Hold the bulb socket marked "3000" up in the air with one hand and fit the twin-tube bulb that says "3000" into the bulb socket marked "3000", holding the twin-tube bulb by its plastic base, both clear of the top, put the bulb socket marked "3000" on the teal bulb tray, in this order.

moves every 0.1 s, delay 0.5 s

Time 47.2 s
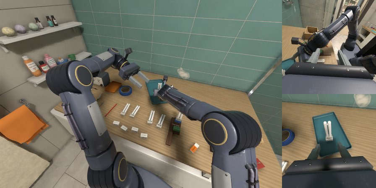C543 R533630397504568573600500494060e554560285 L503583360575537446446486417061e448546316

hold
hold
hold
hold
hold
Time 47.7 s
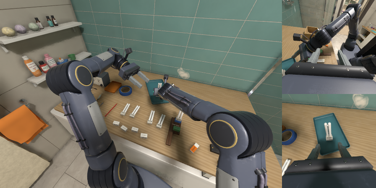C543 R532628395504568573600500494060e554559283 L503584360575537446446486417061e448546316

hold
hold
hold
hold
hold
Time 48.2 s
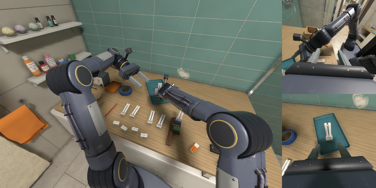C543 R533628395504568573600500494060e554559283 L503584360575537446446486417061e448546316

done
